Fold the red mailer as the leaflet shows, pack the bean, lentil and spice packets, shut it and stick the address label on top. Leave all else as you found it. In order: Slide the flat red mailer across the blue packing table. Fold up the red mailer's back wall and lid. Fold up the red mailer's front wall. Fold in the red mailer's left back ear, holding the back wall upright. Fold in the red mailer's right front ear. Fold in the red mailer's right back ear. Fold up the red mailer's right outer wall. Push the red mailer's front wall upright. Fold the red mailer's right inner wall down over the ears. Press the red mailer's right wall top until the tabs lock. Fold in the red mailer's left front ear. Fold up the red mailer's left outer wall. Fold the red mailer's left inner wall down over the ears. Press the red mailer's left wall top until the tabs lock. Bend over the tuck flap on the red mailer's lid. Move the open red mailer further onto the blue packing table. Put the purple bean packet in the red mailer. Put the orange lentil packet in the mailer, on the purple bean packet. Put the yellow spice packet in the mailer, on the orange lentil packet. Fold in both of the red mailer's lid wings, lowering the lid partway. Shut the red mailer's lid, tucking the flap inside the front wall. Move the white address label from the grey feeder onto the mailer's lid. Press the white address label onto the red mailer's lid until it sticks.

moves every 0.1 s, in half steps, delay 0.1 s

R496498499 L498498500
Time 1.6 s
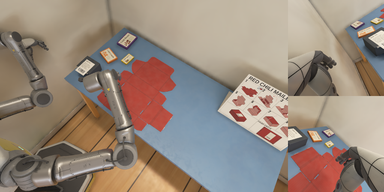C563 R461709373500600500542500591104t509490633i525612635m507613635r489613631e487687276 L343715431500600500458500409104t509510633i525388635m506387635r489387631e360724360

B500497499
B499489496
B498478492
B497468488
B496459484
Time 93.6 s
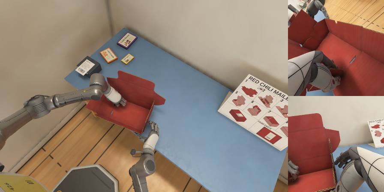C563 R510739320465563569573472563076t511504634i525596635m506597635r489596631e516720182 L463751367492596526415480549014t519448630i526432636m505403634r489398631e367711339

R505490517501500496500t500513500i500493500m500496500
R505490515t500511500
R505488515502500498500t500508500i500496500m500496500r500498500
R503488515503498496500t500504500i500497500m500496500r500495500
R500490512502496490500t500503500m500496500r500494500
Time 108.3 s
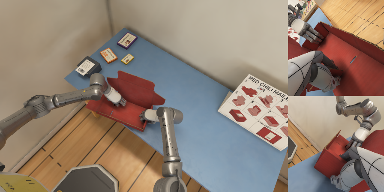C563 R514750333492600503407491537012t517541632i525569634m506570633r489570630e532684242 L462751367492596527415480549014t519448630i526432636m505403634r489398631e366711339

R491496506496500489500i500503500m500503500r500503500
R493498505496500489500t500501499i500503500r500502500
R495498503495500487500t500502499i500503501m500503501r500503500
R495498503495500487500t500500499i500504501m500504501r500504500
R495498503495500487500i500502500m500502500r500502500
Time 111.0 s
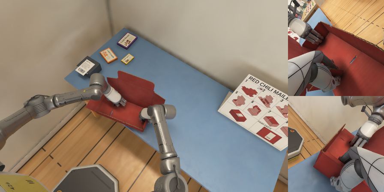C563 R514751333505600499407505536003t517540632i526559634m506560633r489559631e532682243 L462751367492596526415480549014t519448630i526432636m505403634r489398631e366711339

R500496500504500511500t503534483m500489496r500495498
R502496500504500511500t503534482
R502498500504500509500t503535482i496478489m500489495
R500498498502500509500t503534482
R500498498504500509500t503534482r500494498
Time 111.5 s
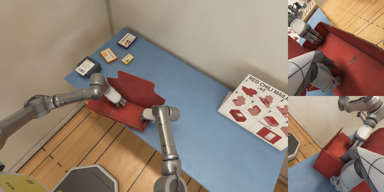C563 R514750333496600502407495536003t517540632i524559635m506559635r489560631e531684242 L462751367492596526415480549014t519448630i526432636m505403634r489398631e366711339

R502498500504500511500t503534482i497477488m499489494
R502498500504500511500t503534482
R500498500t503533483i497477488r500493497
Rt502533483
Rt502533483m500488493
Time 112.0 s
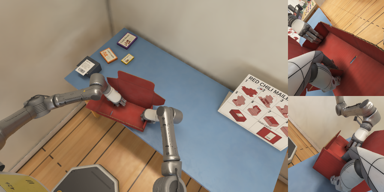C563 R514750333489599504407488536003t517540632i524559635m505559635r489560631e531685242 L462751367492596526415480549014t519448630i526432636m505403634r489398631e366711339

Rt502533483
Rt502533483
Rt502533483
R500496500t502533483
Rt501533483
R500496500t501533483
Rt501533483
Rt501533483
Rt501533483
R498496498500502500500t501533483
R494498491500506500500t501533483
R488498481500512502500t500533483
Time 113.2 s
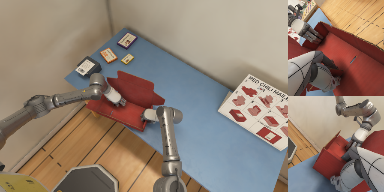C563 R513750333489599504408489537003t517540632i524559635m505559634r489560631e532685240 L462751367493596526415480549014t519448630i526432636m506403634r489398631e366711339

R483498474500516502500t500533483e520504455
R480496469500518500500t500533483
R476496466502520500500t500533483
R474496466502520502500t500533483
R476496470500518502500t500532484
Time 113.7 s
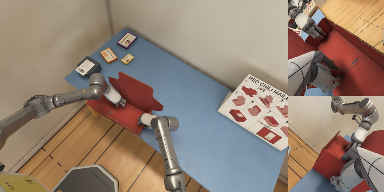C563 R508750325490599506415488552003t517540632i524559635m505559635r489560631e537687226 L462751367493596526416480550015t519448630i526433636m508401633r489398631e366711339

R480498477500514502500t499532484m501487493
R487498485502510502500t499532484
R493498492502506500500t499532484
R497498495t499532484m498488494
Rt499532484
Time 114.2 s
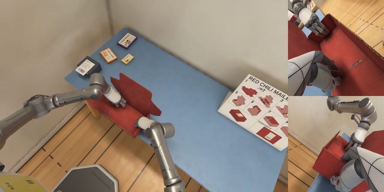C563 R505750322491599508419488558003t517540632i524559635m508559635r489560631e539688220 L462751367493596526416480551014t519448630i526433636m508401633r489398631e366711339

Rt499532484m498488493
Rt499532484
R500498500498502500500t499532484
R498502500495502495500t498532484
R498504502493502492500t498532484
R495504503492500490500t498532484
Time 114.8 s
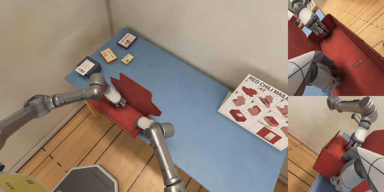C563 R505750321493600505419491559003t517540632i524559635m507559634r489560631e539688222 L462751366493596526416480550014t519448630i526433636m508402633r489398631e366711339

R495504503492500490500t498532484
R495508503492502490500t498532483
R495508503494502491500t498533483r500494498
Rt498534483r500495498
Rt498534483i497479489
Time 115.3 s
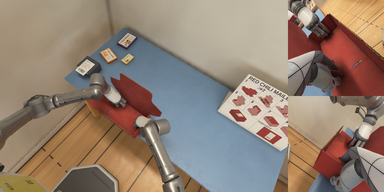C563 R504751322501600499420502559003t517539632i524558634m506558633r489558631e538686225 L462751366493596526416480550014t519448630i526433636m508402633r489398631e367711339

Rt498534483
Rt498534483
R500510502t498522491i499487494m500494497r500497499
R500506500502500502500t499504499i500498499m500499499r500499500
R500502500t500499500i500501500m500501500r500501500
R500500500501500504500
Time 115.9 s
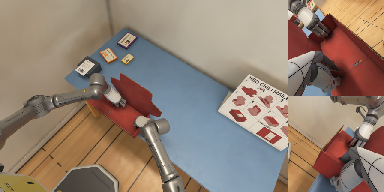C563 R504751322501600500419500559005t517537632i524559634m507559634r489559631e539686225 L462751366493596526416480550014t519448630i526433636m508402633r489398631e367711339

R500496500503500505500i500501500m500501500r500501500
R502492498503500505500t500500499i500501500m500501500r500502500
R502482500t500497500i500504500m500504500r500504500
R500462500t499492501i500511500m500511501r500510500
R498446502498500498500t498492502i501514500m500514501r500511500e514466503
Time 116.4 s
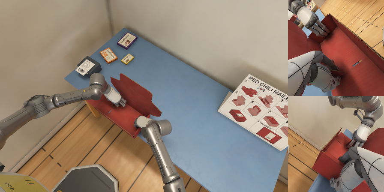C563 R505748322497600502419497559012t516535632i524562634m507562634r489562631e540685223 L462751366493596526416480550014t519448630i526433636m508402633r489398631e367711339

R498442502i501509501m500509501r500510500
R498442502496500497500t500498501
R498440502
R503450495
R515472479
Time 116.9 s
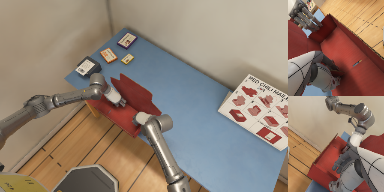C563 R504732322500600501419499559030t515528634i525573635m507574635r489574631e543676223 L462751366493596526416480550014t519448630i526433636m508402633r489398631e367711339

R518492471498500500500
R512500480
hold
hold
hold
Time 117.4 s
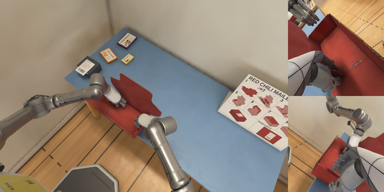C563 R507730317500600500419500559029t515528634i525573635m507573635r489574631e545674220 L462751366493596526416480550014t519448630i526433636m508402633r489398631e366711339

hold
R500502502
hold
R500502502
hold
hold
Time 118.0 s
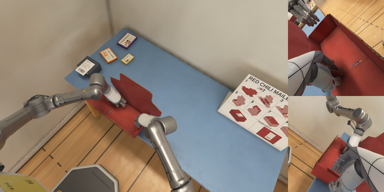C563 R507730317500600500419500559029t515528634i525573635m507573635r489574631e545675220 L462751366493596526416480550014t519448630i526433636m508402633r489398631e367711339

R498504500
R498510498
R500514498
R500516500
R500518500
R500522500
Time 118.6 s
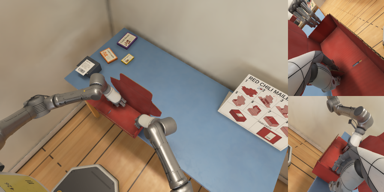C563 R507733317500600500419500559029t515528634i525573635m507573634r489574631e544676219 L462751366493596526416480550014t519448630i526433636m508402633r489398631e367711339

R500528500
R502532498m500502502
R503532496i501503501m500503503
Rm500505504
Ri501505502m500505505
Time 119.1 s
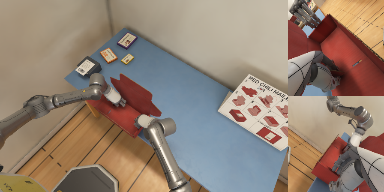C563 R507734318499600502419498559026t515528634i525570634m507570632r489574631e544677219 L462751366493596526416480550014t519448630i526433636m508401633r489398631e367711339

Rm500506505
Ri501506502m500507506
Ri501507502m499508506
Rm499509506
Ri501508502m499509507
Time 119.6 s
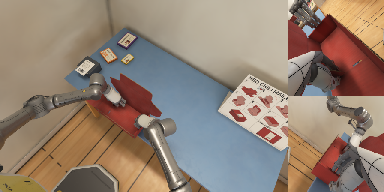C563 R507734318499600502419498559029t515528634i525576636m506570632r489574631e544677219 L462751366493596526416480550014t519448630i526433636m508401633r489398631e367711339

Ri499500500m500511507
Ri499497499m500512508
Ri499496499m500513508
R507526497t500498500i500499499m500516508r500502500 Lt503488493i499507498m499497501
R507516497t499495500i500504500m500521508r500506500 L496518501501498506500t501496498i500502499m500499500
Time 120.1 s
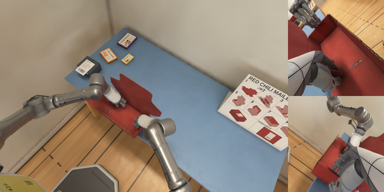C563 R507733318499600502419498559028t515528634i525574635m506570633r489574631e544677219 L462751366493596526416480550015t519448630i526433636m508401633r489398631e367711339

R505502497t499492500i500508500m499527507r500509500 L494512499499498504500t500501500i500499500m500499500
R502492498t498490500i500511500m499531504r500510500 L494508499500500502500r500499500
R493482503496504499500t498489500i500511500m499533502r500511500 L493502496500500500500i500498501m500498501r500498500
R468472518496516497500t498488500i500511500m500505497r500511500 L491498496500500500500t500500499
R444474535497530495500t498489500i500511500m501497497r500511500 L493494496498500498500t500502500i500495500m500496500r500496500
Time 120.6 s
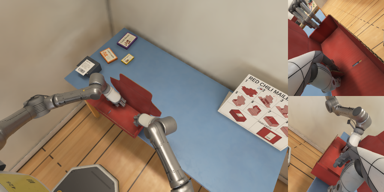C563 R505730319500600499423501563067t512513634i525589636m506604638r489590631e544675220 L462751366494597524415482550018t519450630i526432637m508400634r488396631e365712339

R431478545497536495500m501493497 L495492497t498513502i500491499m500493500r500494500
R431480547497538495500e480504555 L495482495498500498500t496525504i499487499m499491501r500492500
R433482545495538495500m500498500e475508560 L499450487t495529503i499484499m499490501r500494500
R438484542497534495500m500499500e471514559 L502418480t496526502i499485500m499494501
R460494526498520498500 L505402475
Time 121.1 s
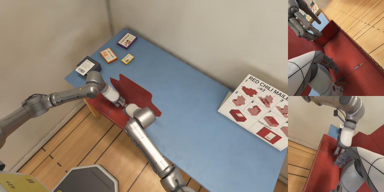C563 R488725331503600494448507585074t511506634i525596635m506597636r489597631e539677234 L461740364496597523415484550063t514480634i525413635m507388635r488387631e364709341

R484504509 L499404475t499509500i500496500e517476518
R498510498 L467438483495494503500
R501512496502500500500 L432474492491486504500
L413492498491484504500m500501500
L410494500491484504500m500502500
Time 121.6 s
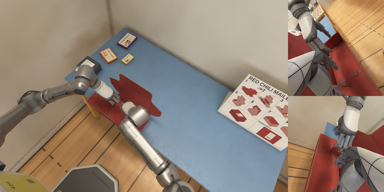C563 R486727332503600494451507587074t511506634i525596635m506596635r489597631e537679236 L449726360492598519412484544074t512489634i525409635m506387635r488387631e356707343

L410494500491482506500m500503500
L413496498491482506500m500503500
L413496498491484506500m500503500
L412494500491484506500r500501500e434500482
L410494500491482506500m500503500r500502500
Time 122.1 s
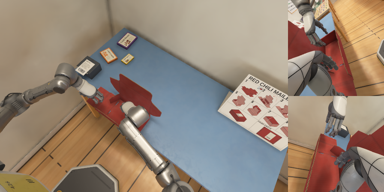C563 R486727332503600494451507587074t511506634i525596635m506596635r489597631e537679236 L426725360486599510406484531072t512489634i525409635m506392635r488387631e336707338

L413498496491484504500r500503500
L431516479491486494500m500503500r500503500
L451536461493490484500m500503500r500503500
L459546451494490478500m500503500r500503500
L460548449495490476500m500503500r500503500e439546399
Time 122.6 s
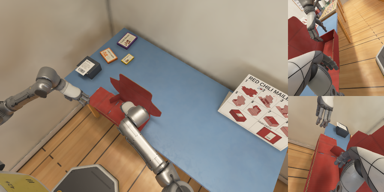C563 R486727332503600494451507587074t511506634i525596635m506596635r489597631e537679236 L409731353495600501402495520070t512489634i525409635m506396635r488392631e316712323

L459548451495492476500m500503500r500503500e445542392
L462544455496492479500m500503500e452532398
L477528473499494487500m500503500r500503500
L492510488m500503500
Lm500503500r500503500
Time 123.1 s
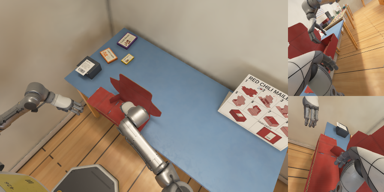C563 R486727332503600494451507587074t511506634i525596635m506596635r489597631e537679236 L402740344511599499402511514068t512489634i525409635m506400635r489396631e306719302

Lm500503500r500503500
Lm500503500r500503500
Lm500503500r500503500
R499498494 L499498496m500503500r500503500
R499496494 L499498494r500503500
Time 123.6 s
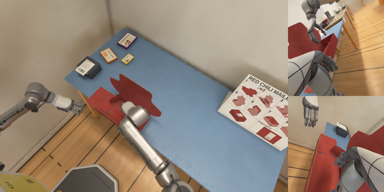C563 R486727332503600494451507587074t511506634i525596635m506596635r489597631e537679236 L402740344510599499402510515066t512489634i525409635m506405635r489401631e306719302

R501496494 Lm500503500r500503500
R501498496 L501498496498500500500r500503500
Lm500503500r500503500
hold
Li500499500r500502500
Lt502486502i500488499m500493502r500499500
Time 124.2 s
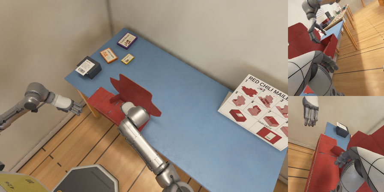C563 R486727332503600494451507587074t511506634i525596635m506596635r489597631e537679235 L402740343510599498402511515064t512489634i525409635m506409635r489405631e306719302

Lt508455498i501471494m500476503r499488499
L500498498t513428484i503452482m499451494r497469496
Lt515425469i503451473m499438477r494449482
Lt512446467i502470480m499458480r494458481
Lt506474480i501488489m499481487
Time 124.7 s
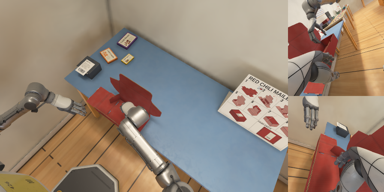C563 R486727332503600494451507587074t511506634i525596635m506596635r489597631e537679235 L402740343510599498402511515045t526413617i528355615m505349624r484363622e306719302

Li501494493m499492491r498490491
Lt501497497m500493492r499492492
R500510498 L501510496
R503548496 L504546493501498496500i500499499
R503582496 L504580489500496492500
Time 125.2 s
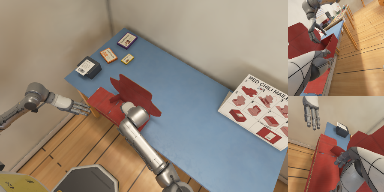C563 R486729332503600494451507587074t511506634i525596635m506596635r489597631e536681235 L402742343511599498402511514039t530396601i529345605m505335610r481344606e306720299

R503596495 L505594487500494490500e512536435
R503588496 L505584487500494492500e516530444
R501558496 L502548490
R500532498
R500522498
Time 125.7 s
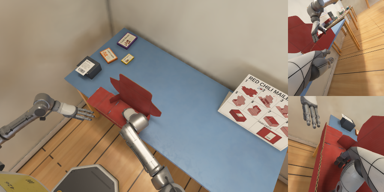C563 R487750332503600494451507587074t511506634i525596635m506596635r489597631e532691233 L404761341517599498402517510039t530396601i529345605m505335610r481343605e308726288

R500522498
R498522498 L500498498
R501524496
R501524494m500503501
R501524494495498497500i501503500
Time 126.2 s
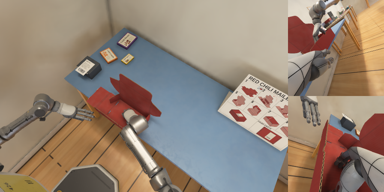C563 R487752332502600496451504587072t511506634i524595635m506594635r489597631e531693232 L403761341517599498402517510039t530396601i529345605m505335610r481343605e308726289

Rm500504501
R501522494493500496500
Ri501504501m500505502
Rm500505502
Rm500506502 L502498502
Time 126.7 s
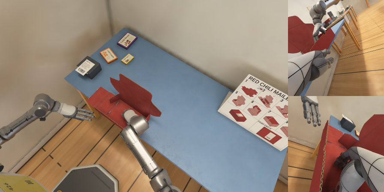C563 R487753332502600497450503586072t511506634i525595635m507594635r489597631e531693232 L404761341517599498402517510039t530396601i529345605m505335610r481343605e308726289

Ri501505500 L501500504
Rm500507501
hold
Ri501505500
Ri501506500m500508501
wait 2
Rm499508502 L509496514502504502500
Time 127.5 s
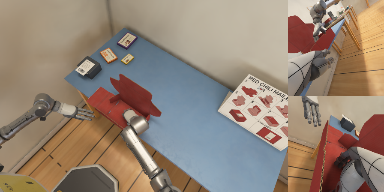C563 R487752332502600498450503586073t511506634i525596636m507595635r489597631e532693232 L404761341517599498402517510039t530396601i529345605m505335610r481343605e308726289

L525492536501510506500
Rm499509501 L537488549502514509500
Ri501506499 L540488551502516511500
L540488551502516511500e551490578
L538488551502514511500
